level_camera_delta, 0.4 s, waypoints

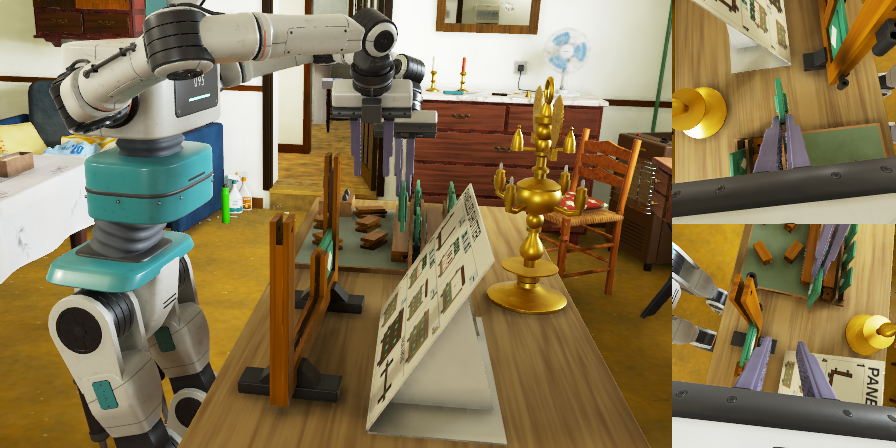R 71 265 1232, 5 90 42, 100 -3 -7, 38. L 149 353 1422, -2 91 -42, -100 2 9, 7. Base. Camera 546, 1 29 96, 100 -3 0

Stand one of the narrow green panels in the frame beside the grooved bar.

R523498518510498497500 L463475421493497499493 B500500500
